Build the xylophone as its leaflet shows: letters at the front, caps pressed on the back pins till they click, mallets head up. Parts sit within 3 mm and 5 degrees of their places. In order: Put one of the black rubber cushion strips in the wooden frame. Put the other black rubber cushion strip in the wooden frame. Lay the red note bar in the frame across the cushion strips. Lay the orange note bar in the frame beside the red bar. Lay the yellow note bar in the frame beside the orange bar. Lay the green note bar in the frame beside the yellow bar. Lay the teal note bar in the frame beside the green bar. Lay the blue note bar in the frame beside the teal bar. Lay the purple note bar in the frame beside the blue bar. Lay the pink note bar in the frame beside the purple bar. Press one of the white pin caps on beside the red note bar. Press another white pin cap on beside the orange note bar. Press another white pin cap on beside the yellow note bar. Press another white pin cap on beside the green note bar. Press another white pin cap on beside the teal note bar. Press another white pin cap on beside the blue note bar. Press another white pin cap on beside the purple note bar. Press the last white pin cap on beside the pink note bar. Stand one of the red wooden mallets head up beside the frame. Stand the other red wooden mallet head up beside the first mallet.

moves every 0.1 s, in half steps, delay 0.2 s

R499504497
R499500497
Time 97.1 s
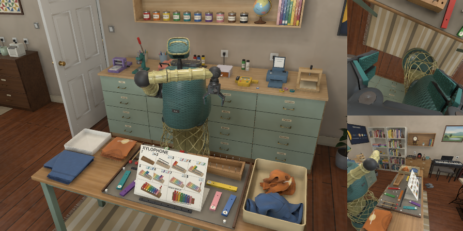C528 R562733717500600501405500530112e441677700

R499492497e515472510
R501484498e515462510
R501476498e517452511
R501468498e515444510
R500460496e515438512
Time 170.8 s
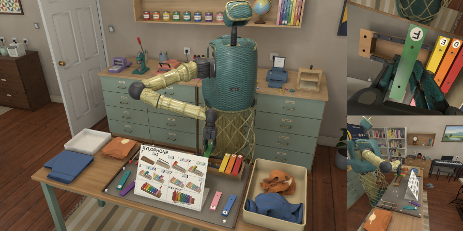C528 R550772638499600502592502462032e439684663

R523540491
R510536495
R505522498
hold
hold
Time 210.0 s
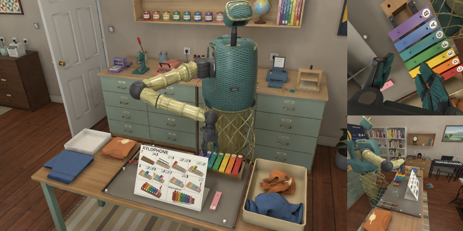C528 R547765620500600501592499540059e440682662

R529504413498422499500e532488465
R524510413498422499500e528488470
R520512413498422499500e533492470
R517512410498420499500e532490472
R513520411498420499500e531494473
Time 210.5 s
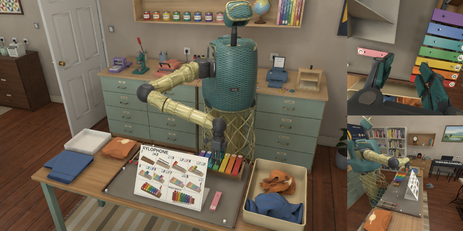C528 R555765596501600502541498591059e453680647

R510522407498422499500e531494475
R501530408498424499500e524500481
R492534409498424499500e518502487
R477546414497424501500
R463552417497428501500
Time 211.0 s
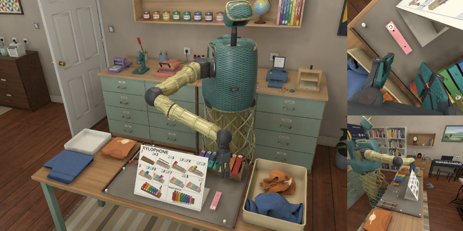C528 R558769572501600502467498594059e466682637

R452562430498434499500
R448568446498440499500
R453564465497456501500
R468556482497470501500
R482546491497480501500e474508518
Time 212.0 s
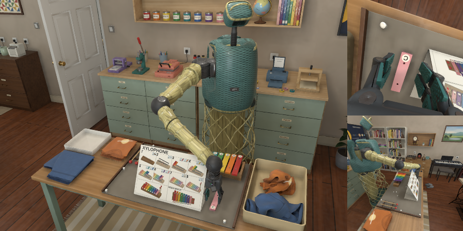C528 R543793550501600501407500538059e473695633

R501508498500500500492
R501520496
R501534496
R501550496
R501558496
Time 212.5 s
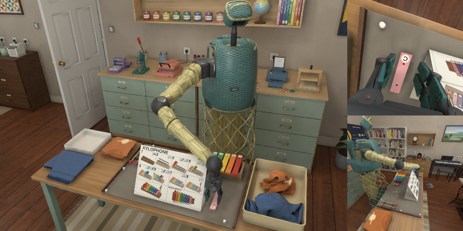C528 R543795550500600501407500537051e474696633

R501550496
R500536496
R501520498
R501508498
hold
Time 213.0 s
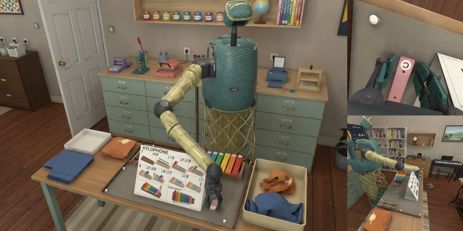C528 R543806550500600501407500537051e477702632

R500504496500500500460
R500504496500500500460
R500504496500500500460
R501504496500500500467
hold
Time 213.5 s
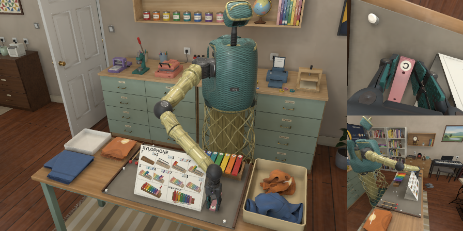C528 R543807550500600500407500537032e477702632

hold
hold
R500488496
R500470496
R504450501502508501500
R509436510502518501500e457450518
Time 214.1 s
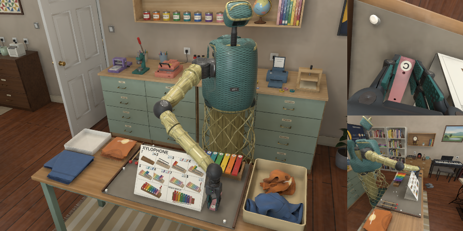C528 R543805550500600500407500537032e476701632

R525422524500534500500e451442522
R539418545503548499500e453442523
R544422558503558499500
R547432567503566499500
R542446576503570499500
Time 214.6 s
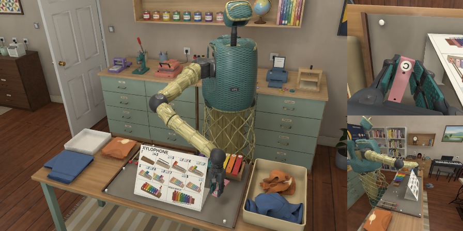C528 R549784558500600500423500563032e471691634

R533458581503572499500
R520470587504572500500e453474534
R506480590504574500500e446482541
R496488590503576499500e441486548
R487494589503576499500e440488552
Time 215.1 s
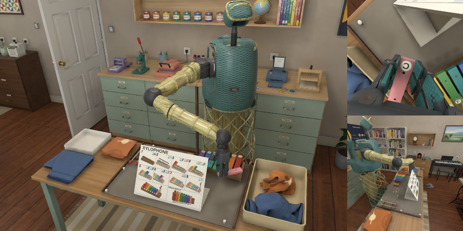C528 R558771581500600500479500598032e463683639

R481504589503576499500e438492556
R476508587502576501500e443496555
R472510586502576501500e441502561
R470512585503576499500
R465514585503576499500
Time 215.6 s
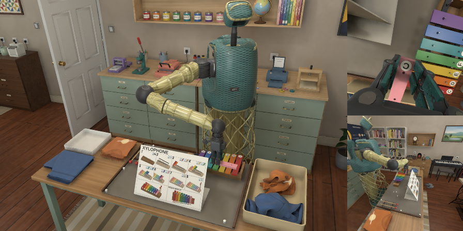C528 R553770606500600500549500587032e450683650

R463518586502576501500
R462516584502574501500e443510577
R461520586502572501500
R458522589502570501500
R455524590502568501500
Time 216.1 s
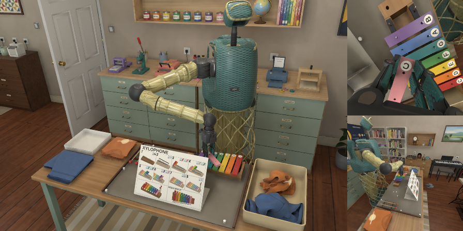C528 R543773630500600501594500533032e437686667

R456528588502562501500
R458528582502552501500
R464526566502540501500e460508589
R474524546500528500500
R482524530500518500500
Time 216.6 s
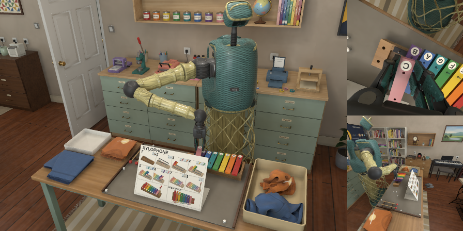C528 R531779655500600501597500476032e424689688

R488522519502512501500
R494514511
hold
hold
hold
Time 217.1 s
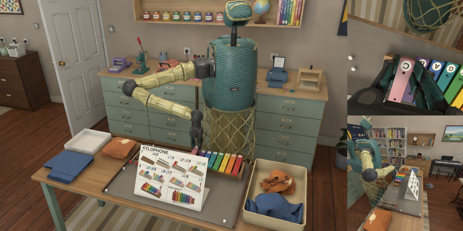C528 R528783662500600502593500463032e421691698

R503506497
R503510499
R503512499
R503514499500502500500
R503514499
R501514498
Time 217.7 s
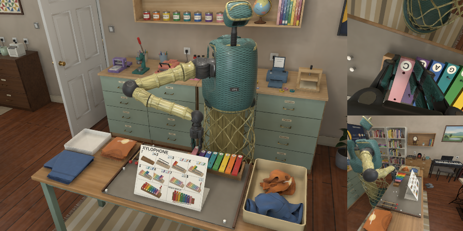C528 R528784662500600502593501464032e421692697

R501514498
R501514498
R501514496
R500514496
R499514497500500500510
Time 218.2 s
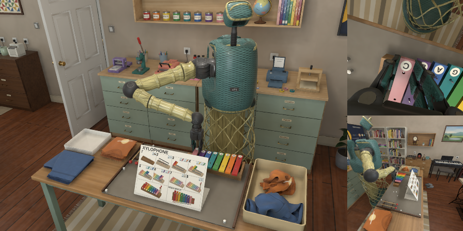C528 R528788662500600502593500463032e422693696

R500510500500500500509
hold
hold
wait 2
R501486496
R504470491
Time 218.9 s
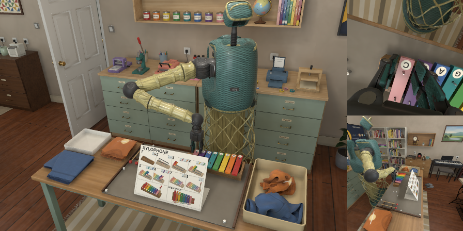C528 R528789662500600502593500463041e422694696

R515468465
R529476436e513496464
R541482409e527502440
R547488394
R550492386
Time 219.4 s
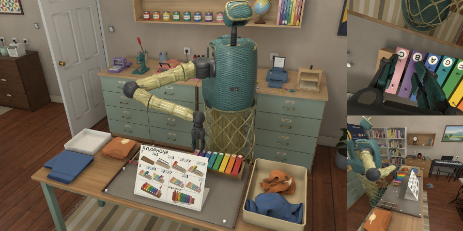C528 R531783655500600501593500463041e424692690

R548494385
R548494385e545496432
R546494385e545498438
R544496384498498499500e545496442
R543496386e547492445
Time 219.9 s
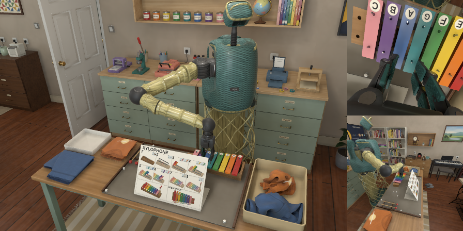C528 R544780625500600502593501463041e438692666

R544498384e548494448
R540498383e549492450
R537500381e550490453
R533500380e551490455
R527504378e552492458
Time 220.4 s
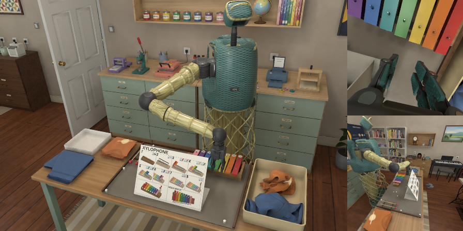C528 R556778593500600502593501464041e455694647

R517506376e548494465
R504512377
R490520379
R478536383
R472552387
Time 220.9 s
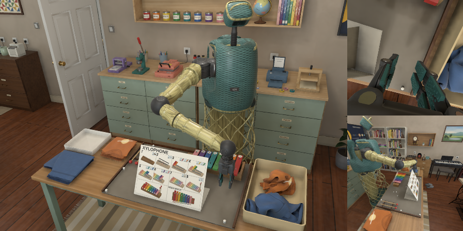C528 R561778560500600502593501464041e475695632

R477564397e537522486
R484566408496500500500e537526488
R490560432
R494548453
R497542469
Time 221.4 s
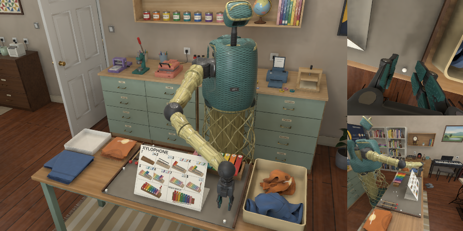C528 R556791532501600502593500464041e494703624

R495536479
R497526486
hold
hold
hold
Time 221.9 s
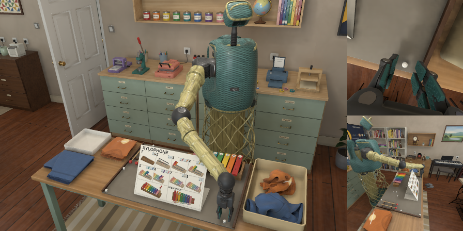C528 R555800525501600501593500464041e503709622

hold
hold
R500506494
R500506494
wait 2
R501520492500500500492
R501536492
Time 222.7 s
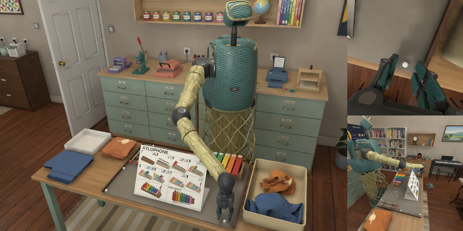C528 R555801525500600500593500464041e503709622

R502540494
R502532494
R500520494
hold
hold
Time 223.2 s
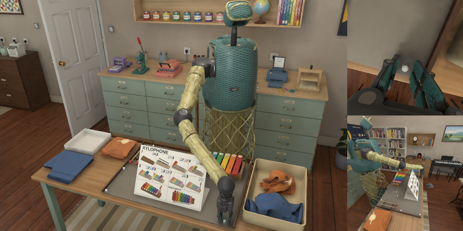C528 R555807525500600500593500464033e506712622

R500506494502500501467
hold
hold
hold
hold
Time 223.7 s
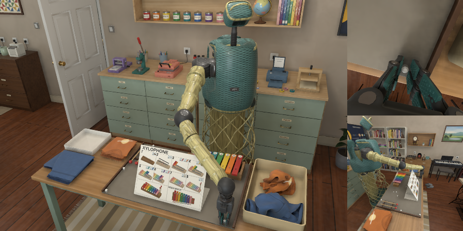C528 R555808525500600501593500464010e507713622

hold
R500502494
R500490494
R500474496
R503454503
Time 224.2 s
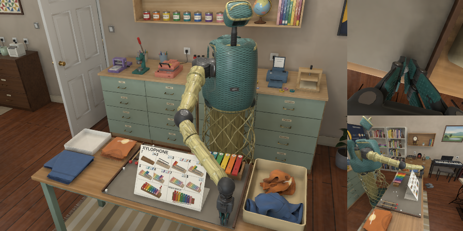C528 R555807525500600501593500464009e507713622

R508438514500500500500
R514430535
R518432558
R522434571e406444528
R525440576e413452531
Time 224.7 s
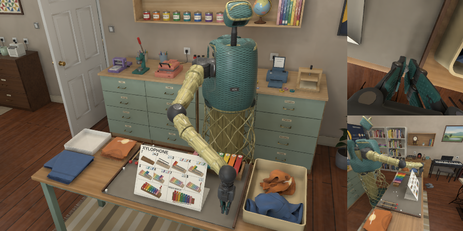C528 R557791531500600500593500464009e497704623

R527448581e422454530
R529452582e431456529
R529458586e437464530
R531464589
R534472592
